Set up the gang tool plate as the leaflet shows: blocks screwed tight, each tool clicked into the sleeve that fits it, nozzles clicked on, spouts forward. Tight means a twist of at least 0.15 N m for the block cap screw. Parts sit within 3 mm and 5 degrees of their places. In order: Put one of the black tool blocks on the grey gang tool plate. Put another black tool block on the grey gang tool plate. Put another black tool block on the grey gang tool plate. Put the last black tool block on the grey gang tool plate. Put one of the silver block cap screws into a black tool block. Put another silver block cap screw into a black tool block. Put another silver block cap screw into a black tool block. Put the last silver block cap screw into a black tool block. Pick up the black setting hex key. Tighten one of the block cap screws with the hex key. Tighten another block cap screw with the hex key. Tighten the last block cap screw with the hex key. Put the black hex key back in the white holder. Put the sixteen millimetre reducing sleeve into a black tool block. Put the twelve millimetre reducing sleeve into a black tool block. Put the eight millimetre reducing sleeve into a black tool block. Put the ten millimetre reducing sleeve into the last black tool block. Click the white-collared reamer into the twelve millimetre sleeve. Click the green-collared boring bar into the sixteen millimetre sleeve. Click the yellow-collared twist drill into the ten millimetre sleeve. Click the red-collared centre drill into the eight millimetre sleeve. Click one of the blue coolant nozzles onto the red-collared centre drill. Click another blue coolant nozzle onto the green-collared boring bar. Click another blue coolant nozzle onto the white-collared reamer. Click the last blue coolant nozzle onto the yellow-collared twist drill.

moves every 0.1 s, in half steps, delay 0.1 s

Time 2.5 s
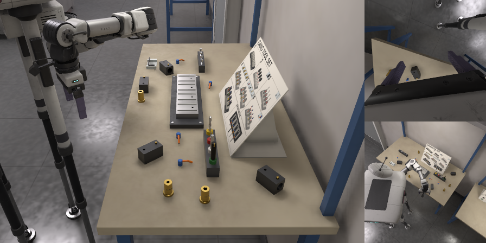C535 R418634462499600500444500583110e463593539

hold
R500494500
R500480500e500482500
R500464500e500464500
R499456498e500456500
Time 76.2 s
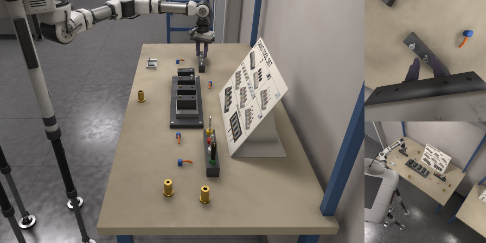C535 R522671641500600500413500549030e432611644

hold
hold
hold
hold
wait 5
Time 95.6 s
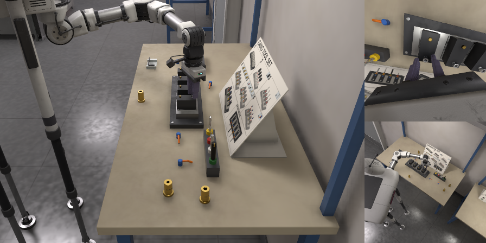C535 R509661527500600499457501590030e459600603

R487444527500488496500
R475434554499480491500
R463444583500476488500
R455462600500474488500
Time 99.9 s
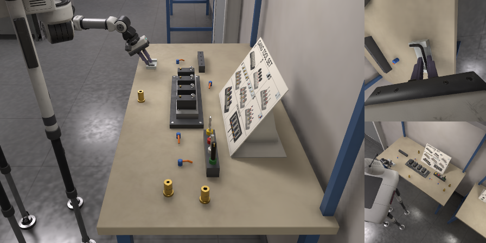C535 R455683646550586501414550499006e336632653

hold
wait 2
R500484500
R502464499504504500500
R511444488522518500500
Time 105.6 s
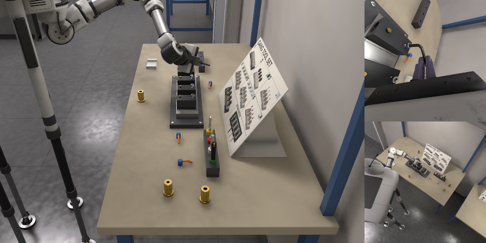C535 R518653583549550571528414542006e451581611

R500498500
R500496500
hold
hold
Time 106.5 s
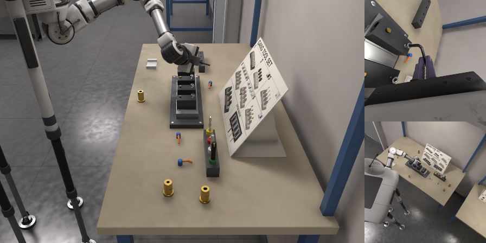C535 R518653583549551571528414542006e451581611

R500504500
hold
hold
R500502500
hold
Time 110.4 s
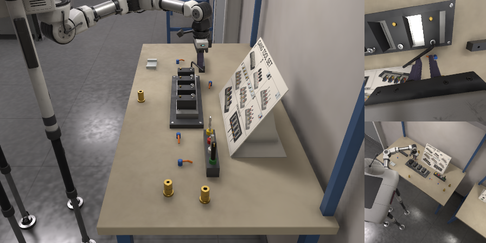C535 R514656578500600500488500599020e442599633

R405500499500492500500
R417500545498492501500
R448500583498492501500
R498502594499492503500
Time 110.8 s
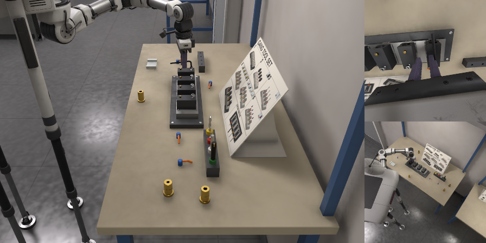C535 R498656586501600500482500598020e429598645

R546502584499492503500
R583502544501492502500
R596500498502492499500
R579500450502492499500
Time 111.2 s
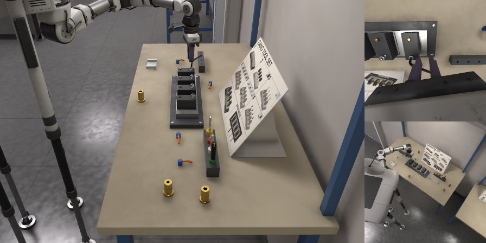C535 R513656596500600500476500597020e435599641

R547500413500494500500
R494500404502494499500
R447500420501492497500
R415500464499492498500
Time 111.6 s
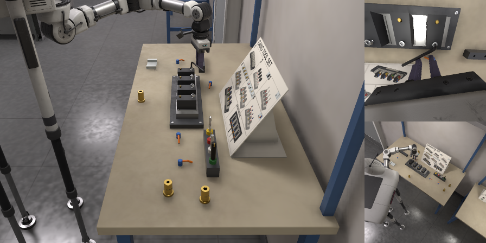C535 R513656577500600501471500596020e442599633

R404500509500492500500e444498554
R425500557498492501500e431504563
R461500589498492501500e432508557
R514502593499492503500
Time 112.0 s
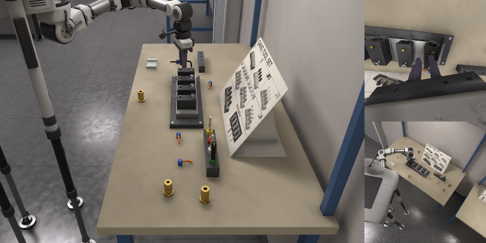C535 R498656587501600500465500594020e429599646

R560502576501492502500
R589502531500492500500
R595500485500492500500
R569500437500492500500
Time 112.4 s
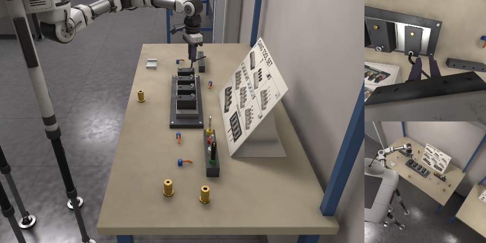C535 R514656595500600500460500592019e436600640

R533500406502492499500
R479500407502492499500
R434500430501492497500
R411500479499492498500
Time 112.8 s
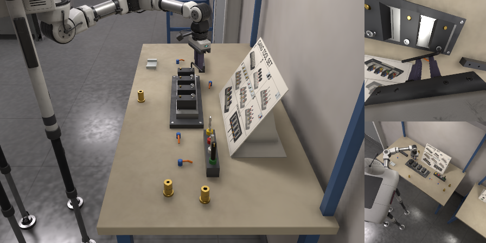C535 R511657577500600501454500589020e441599634

R406500524500494500500
R434500568500494500500
R476500593498492501500
R529500591499492503500
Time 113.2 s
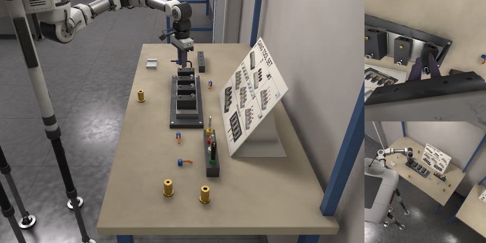C535 R498657589501600500449500586020e428598646

R571502566499492503500
R592502515500492500500
R591502468502492499500
R560500426502492499500
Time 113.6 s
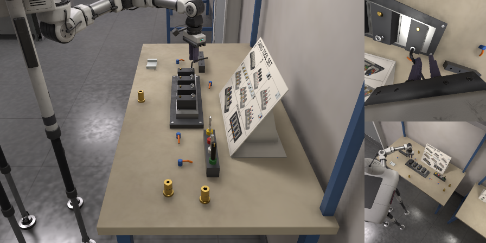C535 R516657594500600500444500583020e437600638

R517500404502492499500
R464500414501492497500
R423500442499492498500
R406500491500492500500
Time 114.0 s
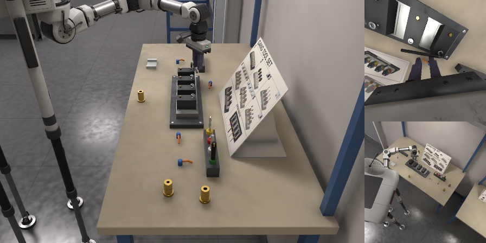C535 R510657577500600500439500579020e441598635

R411500540500492500500
R448500578498492501500
R492500595498492501500
R543500582499494503500
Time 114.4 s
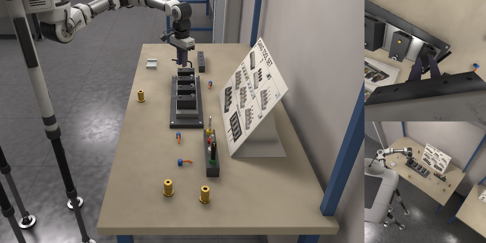C535 R499657591501600500434500576019e428598646

R581500553499494503500
R594500502500492500500
R584502454502492499500
R544500417502492499500
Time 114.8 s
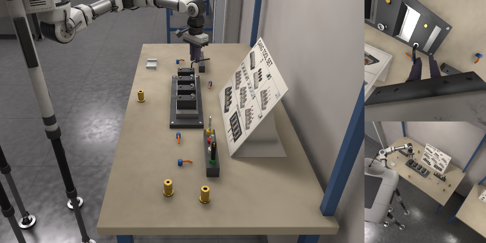C535 R517657592500600500431500572020e438599637

R500500403502492499500
R450500421501492497500
R416500454499492498500
R407500507500492500500
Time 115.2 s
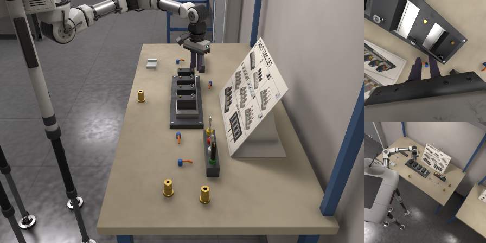C535 R508657576500600500426500567020e440598635

R419500552500492500500e429502564
R459500585498492501500
R505500597498492501500
R537502576499494503500
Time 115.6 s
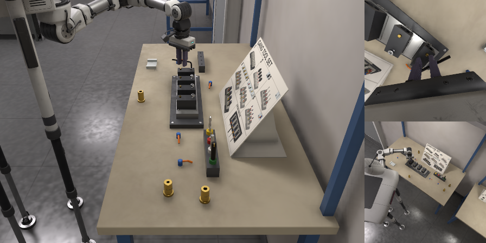C535 R499657592501600500422501563020e427598647

R553502547501496502500
R549500521500496500500
R535498506
R514486503
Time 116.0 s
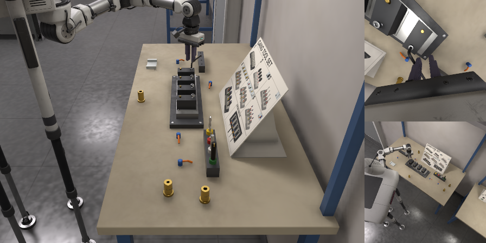C535 R509657598500600500421500561020e431599644

R500472500
R500470488
R506478475
R511492465
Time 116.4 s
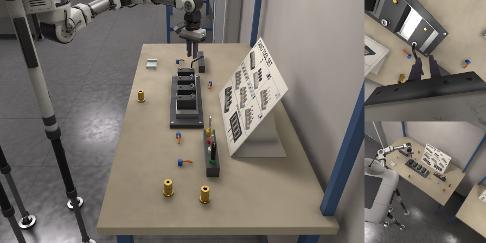C535 R510652596500600500421500561020e432596642

R512502464
R508504479
hold
R500500500
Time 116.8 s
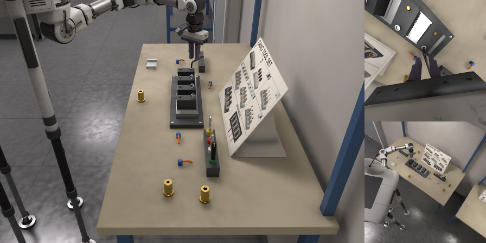C535 R511652591500600500421500561020e435596640

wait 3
R501510502
R502518503
R501520502
R500514500
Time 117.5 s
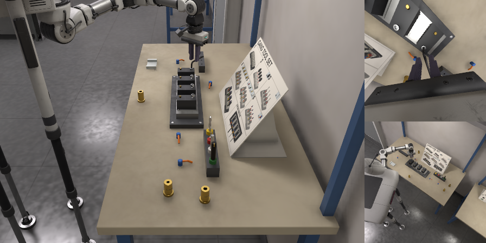C535 R512654591500600500421500561020e435598640

R500508500
hold
hold
R500500500500498500481
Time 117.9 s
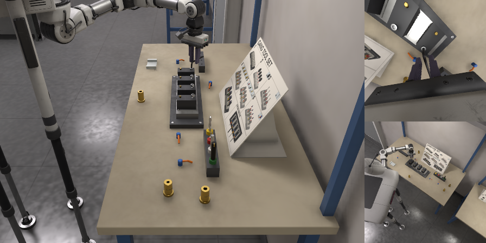C535 R512656591500600500421500561020e435598640

hold
hold
hold
hold
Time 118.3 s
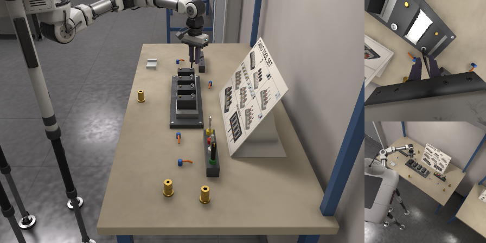C535 R512656591500600500420500560010e435598640

hold
hold
hold
R503500498500516500500
R505500497500534500500
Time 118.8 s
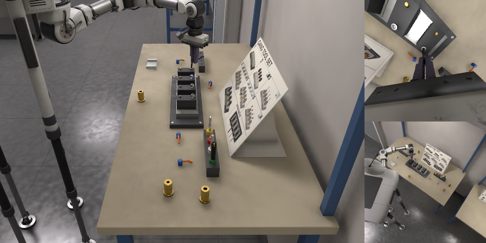C535 R512656591500600500423500564005e436598640

R506498494500540500500
R504498495500538500500
R504498495500538500500
R504500495500538500500
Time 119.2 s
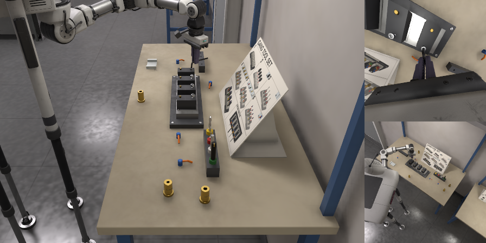C535 R513656590500600500445500583005e437599639

R503500493500538500500
R503500493500540500500
R503500493500540500500
R503500493500538500500
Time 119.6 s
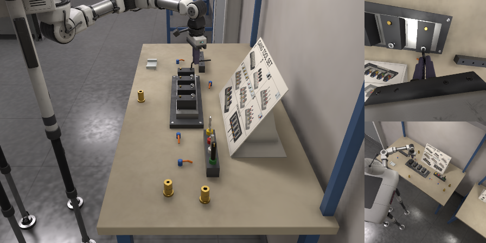C535 R513656589501600500470500596005e438600638

R502500496500524500500
R503500498498510501500
R502500499
hold
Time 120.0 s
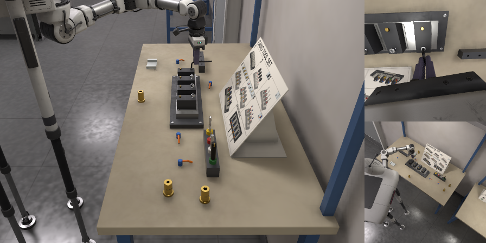C535 R513656588501600500480500598005e438600638

hold
R502500499500498500500
R501498502500492500500
R501490502500490500500
R502480499500490500500
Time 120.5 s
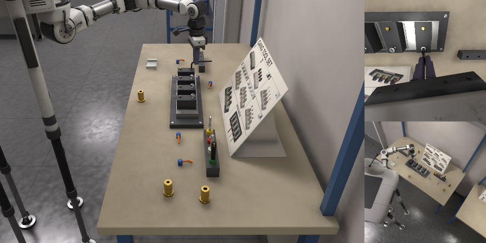C535 R513656588500600500476500597005e438600638

R501464490500490500500
R501456476502488499500
R500468448501484497500
R499482425501482497500
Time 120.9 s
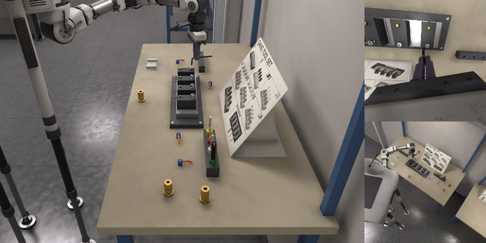C535 R513648582501600500467500594005e440596635

R499500427502484496500
R498514442501486497500
R500520467499490498500
R500520486500494500500
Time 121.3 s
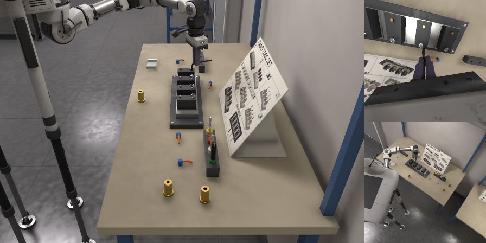C535 R513650569503600502457500590005e445595629

R500512496
hold
hold
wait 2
R498502501496500498500
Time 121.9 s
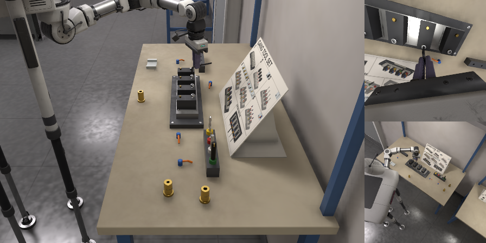C535 R513652569503600502456500590005e445596629

R498504501493502497500
R498506501
R500506500499500498500
R500506500
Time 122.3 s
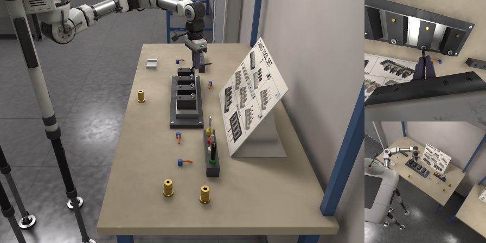C535 R513653569504600499457503590005e444597631

R500504500
R500504500
R500504500
R500504500
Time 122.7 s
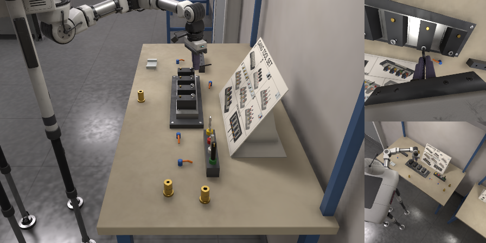C535 R513654569505600499457503590005e444598631

hold
hold
hold
R500502500
R500504500500500500514
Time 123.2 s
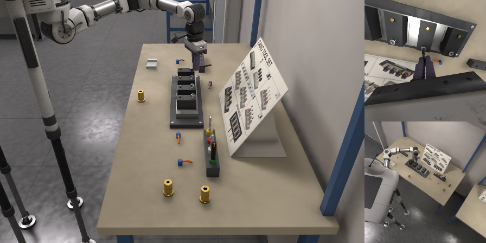C535 R513654569505600499457503590005e444598631

hold
hold
hold
hold
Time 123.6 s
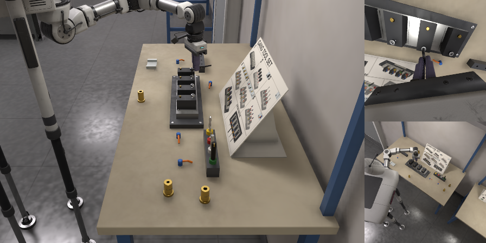C535 R513654569505600499457503590019e444598631

hold
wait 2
R500488500502500506500
R502476503502500511500
R504476514
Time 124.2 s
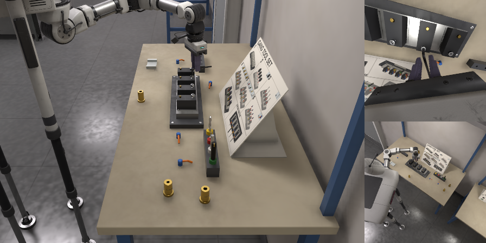C535 R513653569502600499457501590019e445597629

R504484528501500502500
R498494537
R494504535
R493520523
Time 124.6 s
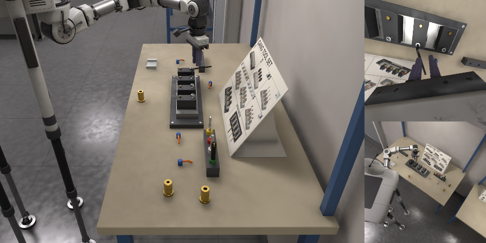C535 R513650575500600500457500590019e442596632

R498530511
R514524496500498500500
R532514480500494500500
R537506450500492500500
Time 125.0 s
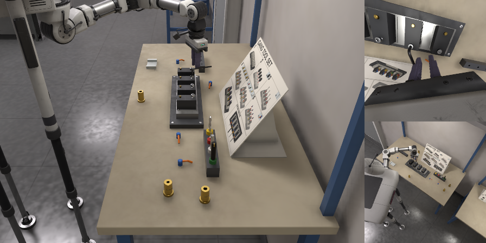C535 R515655577500600500456500590019e444599631

R529502427500490500500
R495500413500488500500
R455500417502486499500
R419500452501486497500
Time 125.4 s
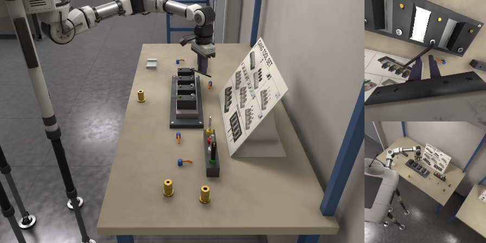C535 R516656560500600500448500586019e450598622

R404500497499486498500
R418500550498486501500
R451500583498486501500
R502500593498486501500
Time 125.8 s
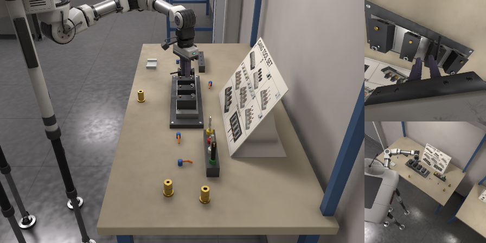C535 R499656564501600500440500580019e440596635

R548500583499486503500
R583502544501486502500
R596502498500486500500
R577502446502486499500
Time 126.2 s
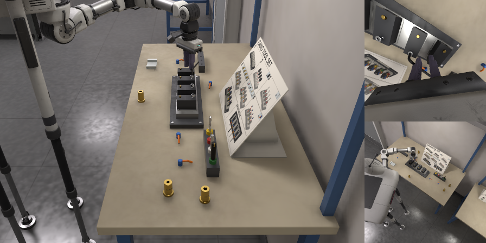C535 R511656577500600500431500573019e443598632

R544502413502486499500
R492500406502486499500
R443498422501486497500
R414498465499486498500
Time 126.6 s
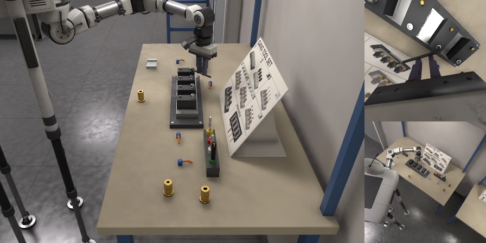C535 R515656559500600501424499565019e450597622

R406500512499486498500e457498558
R429500560500486500500
R463500590498486501500
R516500592499486503500
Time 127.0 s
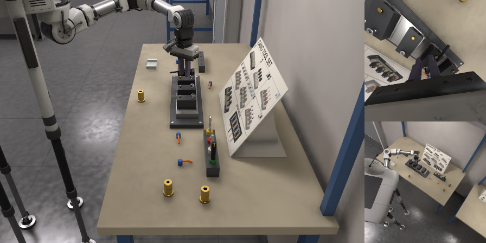C535 R499656565501600501417501556019e439596636

R561502573499486503500
R589502529501486502500
R595502482500486500500
R568500435502486499500
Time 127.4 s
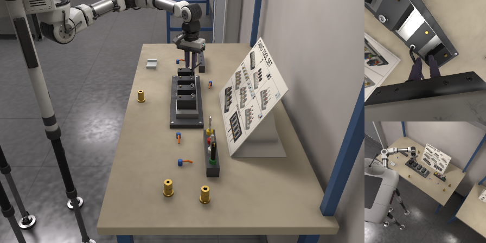C535 R513656576500600500412500547019e444598631

R528500406502486499500
R477500408501486497500
R433500431499486498500
R409500480499486498500
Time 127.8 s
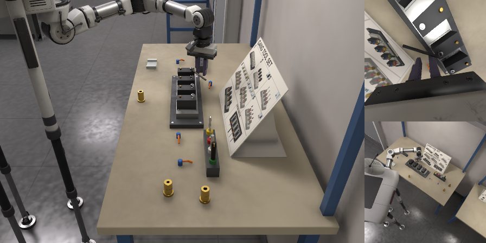C535 R514656558500600500407500537019e450597623

R408500527500486500500
R438500570500486500500
R477500595498486501500
R530502588498486501500
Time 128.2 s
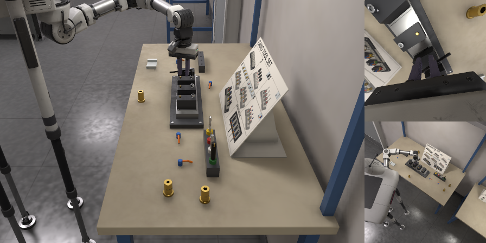C535 R499656567501600500404501527019e438595637

R573502563499486503500
R593502512501486502500
R590500466502486499500
R556500424502486499500
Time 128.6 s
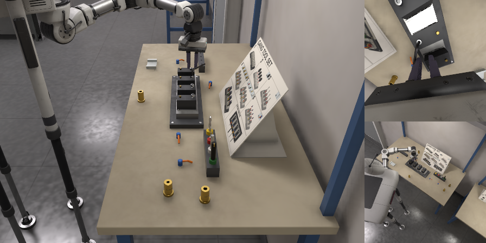C535 R514657575500600500401500516019e445597629

R513500404502486499500
R461500413501486497500
R423500442499486498500
R407498495500486500500
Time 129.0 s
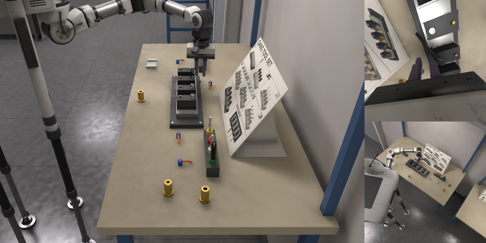C535 R513657557500600500400500505019e449595623

R413500541500486500500
R451500579498486501500
R495500596498486501500
R545502583501486502500
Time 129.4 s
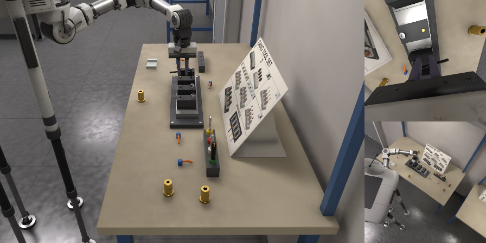C535 R499656568501600500400501495019e437594637

R583502552501486502500
R594500499500486500500
R583500452500486500500
R543500415502486499500
